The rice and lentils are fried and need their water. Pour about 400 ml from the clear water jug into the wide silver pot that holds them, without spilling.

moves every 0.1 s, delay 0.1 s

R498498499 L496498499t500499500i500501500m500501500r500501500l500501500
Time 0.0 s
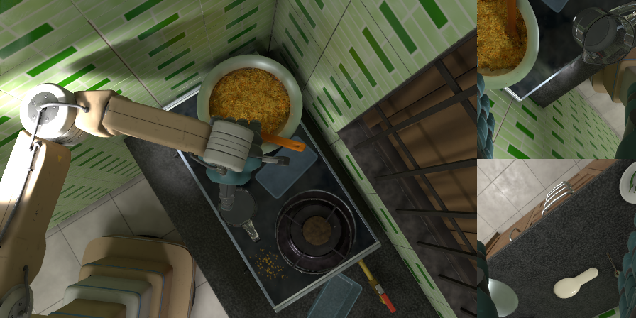C584 R529777063499600499512501599156t500404681i543593684m514593684r486593684l457593684e450736063 L490752272500600499489499401156t500597680i543407683m514407683r486407683l457407683e409699288

L497499497500500499500t500498501
L499500494t500495502i500502501m500502501r500502501l500502501
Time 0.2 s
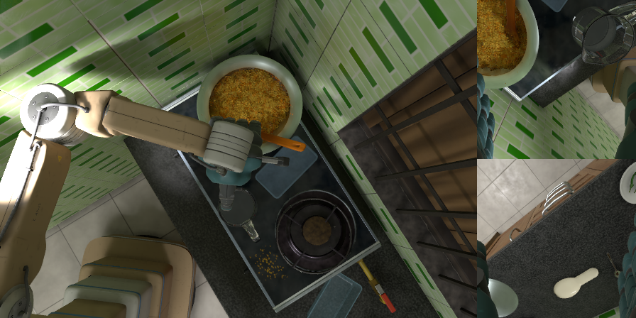C584 R529777063499600499512501599156t500404681i543593684m514593684r486593684l457593684e450736063 L490752272500600499489499401156t500596680i543407684m514407684r486407684l457407684e409699288

L500501488500500497500t500497500i500501500m500501500r500501500l500501500
R498499499 L502504481501500496500t500494502i500503501m500503501r500503501l500503501
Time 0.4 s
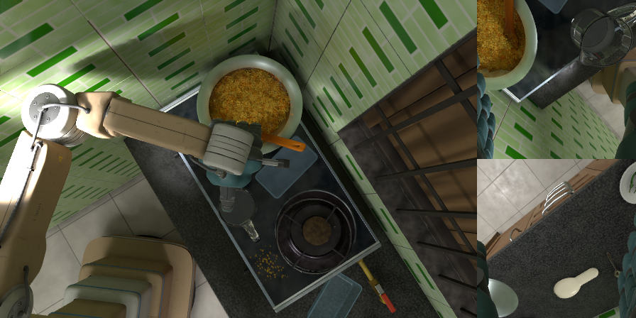C584 R529777063499600499512501599156t500404681i543593684m514593684r486593684l457593684e450736063 L491752270501600499489499401156t500594681i543408684m514408684r486408684l457408684e409699288

L503506474501500494500t500500499i500502500m500502500r500502500l500502500
L505508465500500492500t500499500i500501500m500501500r500501500l500501500
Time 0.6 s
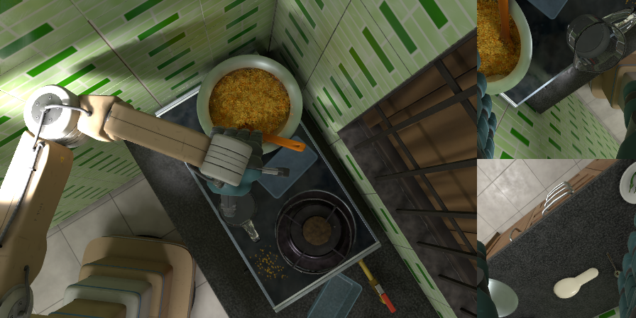C584 R529777063499600499512501599156t500404681i543593684m514593684r486593684l457593684e450736063 L492753267503600500489500401156t500592682i543409684m514409684r486409684l457409684e409701288

L504510459499501491500t500493502i500502501m500502501r500502501l500502501
L503511455499502490500t500500498i500501499m500501499r500501499l500501499
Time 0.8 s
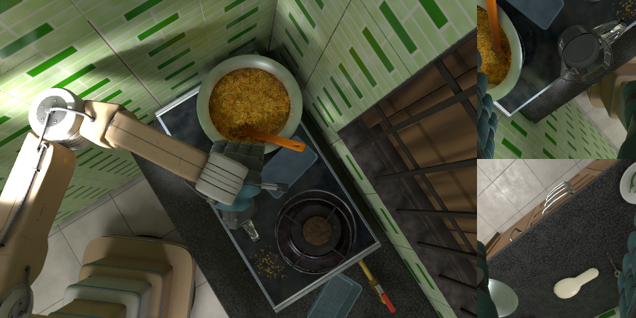C584 R529777063499600499512501599156t500404681i543593684m514593684r486593684l457593684e450736063 L494756257511599500489501401155t500591682i543410684m514410684r486410684l457410684e410704287

L501512454499502489500t500498498i500503499m500503499r500503499l500503499
L500512452499502488500i500503499m500503499r500503499l500503499
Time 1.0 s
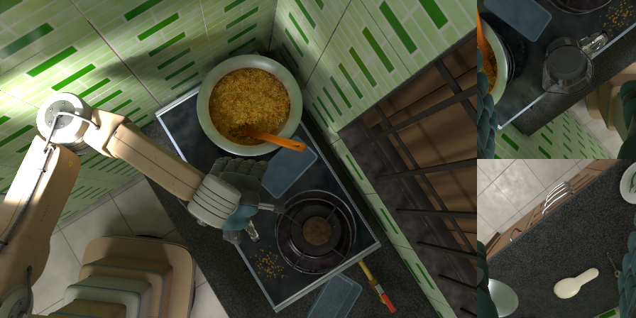C584 R529777063499600499512501599156t500404681i543593684m514593684r486593684l457593684e450736063 L495759247518598500488502401151t500589682i543412684m514412684r486412684l457412684e411710286

L499512453498503488500t500497499i500504500m500504500r500504500l500504500
L499513454498503487500t500496500i500505500m500505500r500505500l500505500
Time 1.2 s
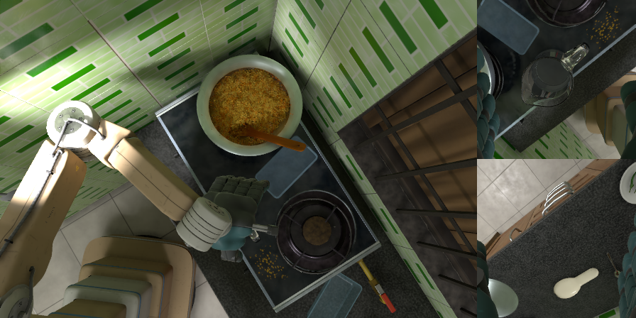C584 R529777063499600499512501599156t500404681i543593684m514593684r486593684l457593684e450736063 L495762236527596499486503401149t500588681i543414684m514414684r486414684l457414684e412719284

L499513456496502486500t500495500i500505500m500505500r500505500l500505500
L499513458495502485500t500496500i500504500m500504500r500504500l500504500
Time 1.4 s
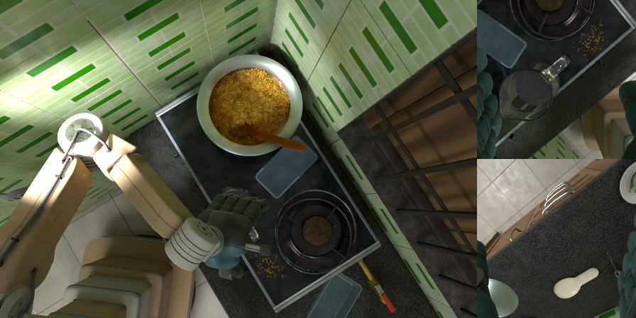C584 R529777063499600499512501599156t500404681i543593684m514593684r486593684l457593684e450736063 L496765226537593497485503401143t500586681i543417684m514417684r486417684l457417684e412730280

L498515461494502485500t500496500i500504500m500504500r500504500l500504500
L497516463492501485500t500496501i500501500m500501500r500501500l500501500
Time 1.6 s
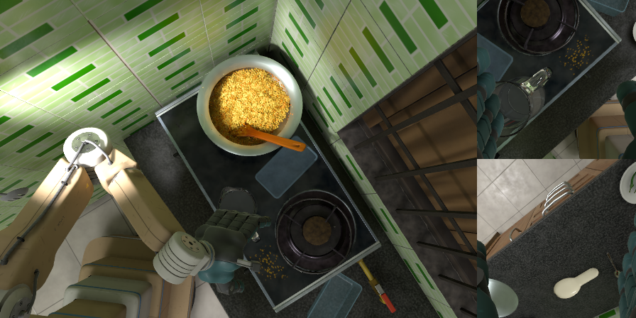C584 R529777063499600499512501599156t500404681i543593684m514593684r486593684l457593684e450736063 L496769217547588493483501401138t500583681i543420684m514420684r486420684l457420684e410742274

L495518468492501485500t500489502i500504501m500504501r500504501l500504501
L491521472492502485500t500496500i500504500m500504500r500504500l500504500
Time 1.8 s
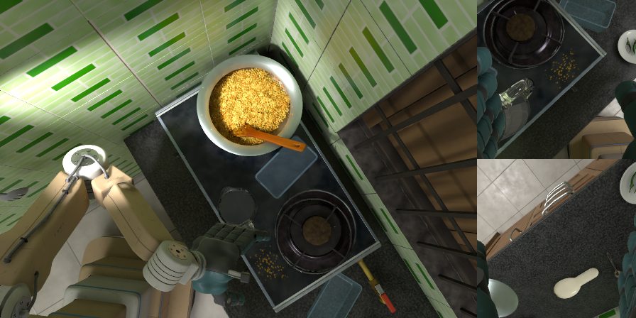C584 R529777063499600499512501599156t500404681i543593684m514593684r486593684l457593684e450736063 L496771211554583489483498401135t500582681i543421684m514421684r486421684l457421684e404754266

L487524477492502484500t500498499
L482525482493502484500t500499498i500503499m500503499r500503499l500503499
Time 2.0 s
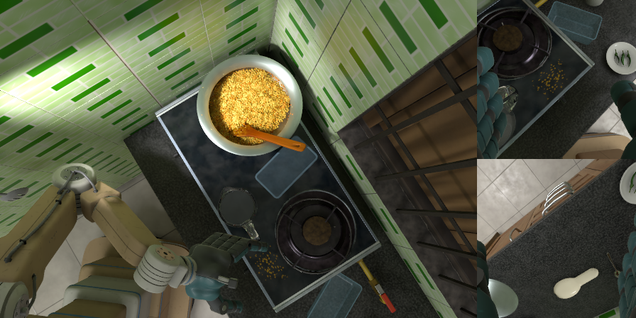C584 R529777063499600500512501599156t500404681i543593684m514593684r486593684l457593684e450736063 L494777203565574482481493402127t500577682i543424684m514424684r486424684l457424684e393766257

L477525489494500485500t500500499i500499500m500499500r500499500l500499500
L474523495496499485500t500492501i500503500m500503500r500503500l500503500
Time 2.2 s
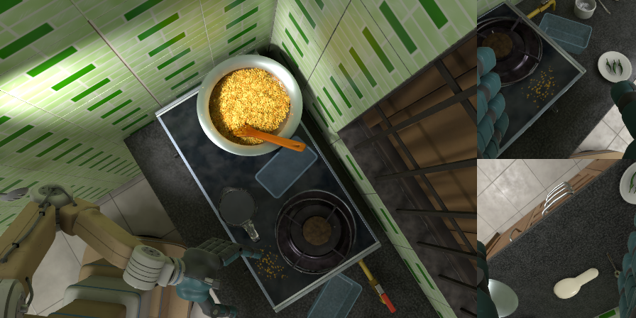C584 R529777063499600500512501599156t500404681i543593684m514593684r486593684l457593684e450736063 L490783200573564478479491403125t500577681i543426684m514426684r486426684l457426684e376773246

L472521502498497485500t500498500i500501500m500501500r500501500l500501500
L472517507499494485500t500493501i500503500m500503500r500503500l500503500
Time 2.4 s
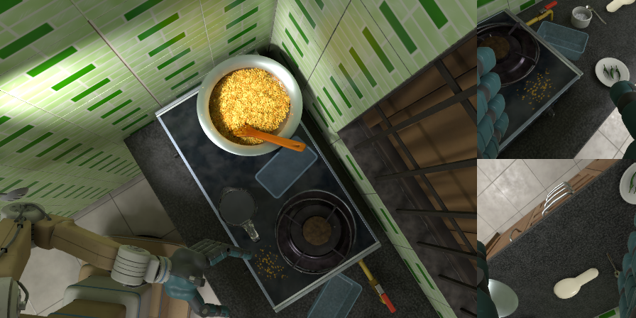C584 R529777063499600500512501599156t500404681i543593684m514593684r486593684l457593684e450736063 L485788200580555478479491403123t500574681i543426684m514426684r486426684l457426684e358775234

L473513512500492486500t500503500i500500499m500500499r500500499l500500499
L476510516501490487500
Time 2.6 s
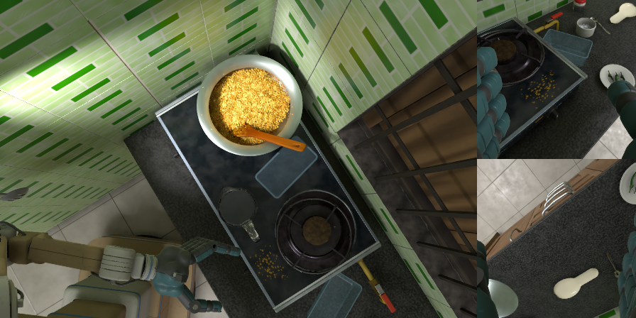C584 R529777063499600500512501599156t500404681i543593684m514593684r486593684l457593684e450736063 L479791202587546482484493402119t500572681i543427684m514427684r486427684l457427684e342772222

L479508519502489488500t500504499i500499500m500499500r500499500l500499500
L482507521502488488500
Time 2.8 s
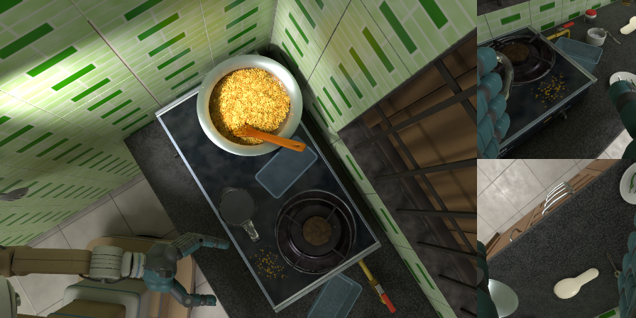C584 R529777063499600500512501599156t500404681i543593684m514593684r486593684l457593684e451735063 L474793206592537490491496400122t500575681i543427683m514427683r486427683l457427683e332768212

L486506522502487488500
L489507523502486489500
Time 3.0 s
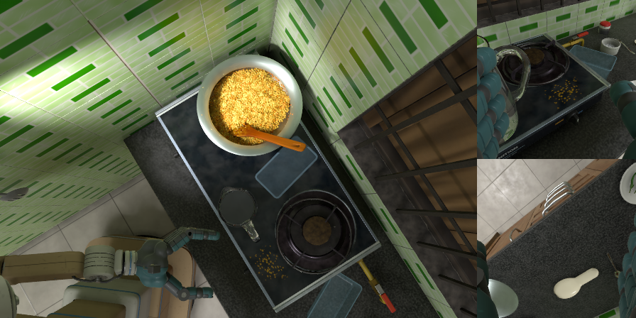C584 R529777063499600500512501599156t500404681i543593684m514593684r486593684l457593684e451735063 L471794211596529499500499400124t500576681i543426683m514426683r486426683l457426683e326765205

L493508524503485490500
L496509523503486489500
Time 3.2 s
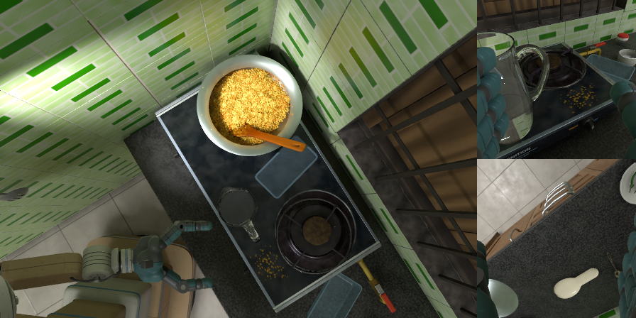C584 R529777063499600500512501599156t500404681i543593684m514593684r486593684l457593684e451735063 L469796217597521510510500401124t500576680i543426684m514426684r486426684l457426684e324763200

L500510520502487488500
L503511520502487488500
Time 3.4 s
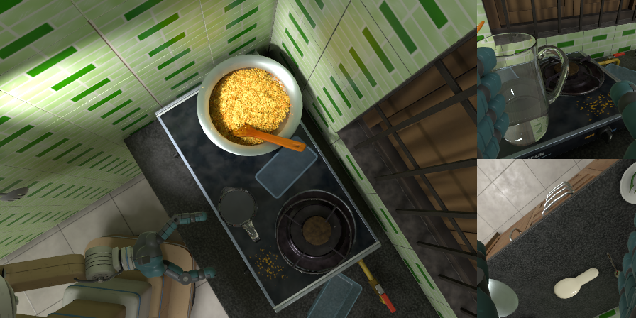C584 R529777063499600500512500599156t500404681i543593684m514593684r486593684l457593684e451735063 L468798222597512520520501402124t500576680i543426684m514426684r486426684l457426684e325764198

L506510521503487489500
L508509520503488489500
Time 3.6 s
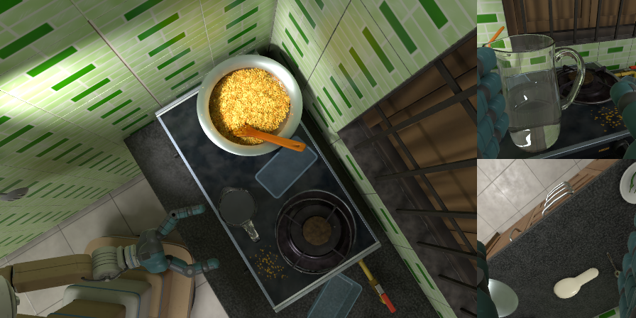C584 R529777063499600500512500599156t500404681i543593684m514593684r486593684l457593684e451735063 L469801227596503529529501404124t500576680i543426684m514426684r486426684l457426684e329766197

L507507517502490491500
L506504514502492493500
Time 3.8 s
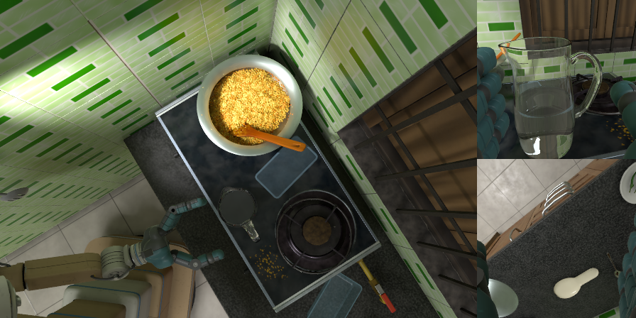C584 R529777063499600500512501599156t500404681i543593684m514593684r486593684l457593684e451735063 L471803232593495537537501407124t500576680i543426684m514426684r486426684l457426684e334770199

L505502510501494495500
L504500505501496497500
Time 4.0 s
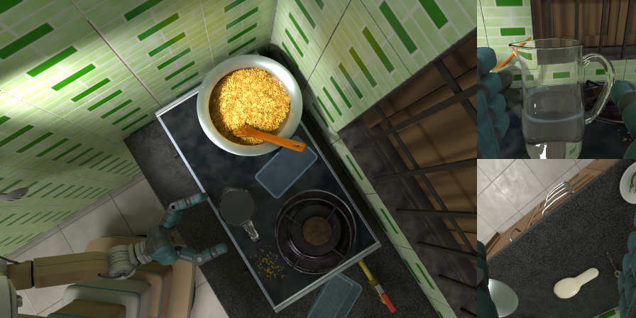C584 R529777063499600500512501599156t500404681i543593684m514593684r486593684l457593684e451736063 L472804235590490542542501409124t500576680i543426684m514426684r486426684l457426684e338772201

L501499502
L500498501500499499500
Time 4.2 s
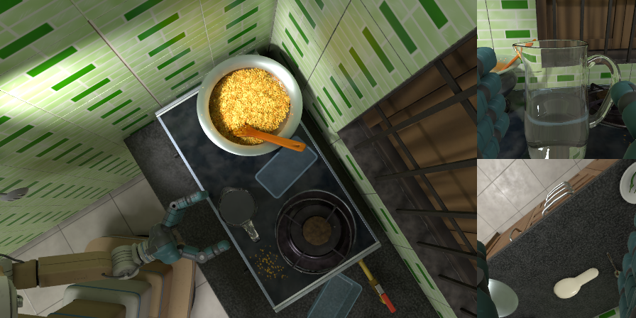C584 R529777063499600500512501599156t500404681i543593684m514593684r486593684l457593684e450736063 L472804235589488544544500410124t500576680i543426684m514426684r486426684l457426684e340774201

L499499500
hold
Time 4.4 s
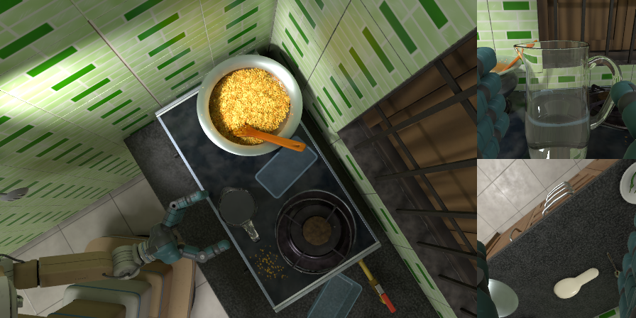C584 R529777063499600500512501599156t500404681i543593684m514593684r486593684l457593684e450736063 L473804236589487544545500411124t500576680i543426684m514426684r486426684l457426684e340774201

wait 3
L499498500
L498497500
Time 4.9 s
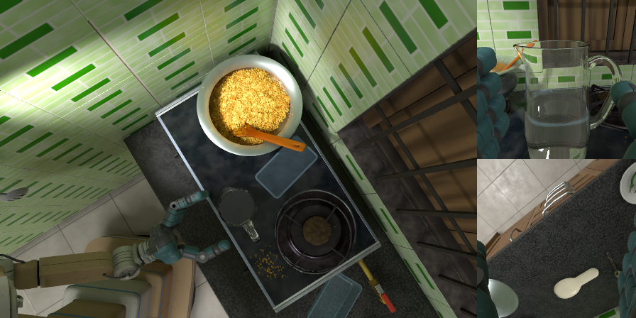C584 R529777063499600500512501599156t500404681i543593684m514593684r486593684l457593684e450736063 L473804236589487544545500411124t500576680i543426684m514426684r486426684l457426684e341774201

hold
hold
